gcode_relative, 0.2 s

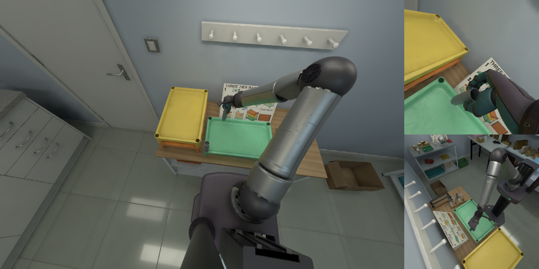R 595 85 264, 0 0 -100, 95 31 0, 25, tips 15 24 124, 25 63 125, 6 65 125, -10 43 56, -22 42 51. Base. Camera 8 163 958, 48 7 -88, 14 -99 0

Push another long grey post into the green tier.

G91 G1 X14.1 Y43.7 Z2.0 A0.0 B0.0 C0.0 S9.8
